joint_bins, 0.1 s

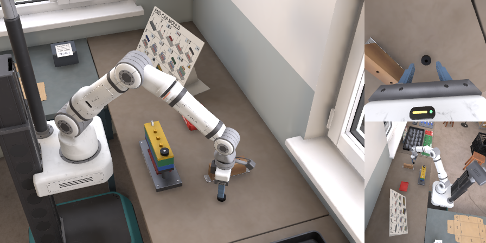R joints 41 38 88 0 54 -10, 514 -388 801, 0 1 -100, -52 -86 -1, 56. Torso joints 353. Base. Camera 69 -1370 2015, 22 73 -65, 96 -29 0

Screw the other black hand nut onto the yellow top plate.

128 128 128 128 128 128 130 128 128 128 128
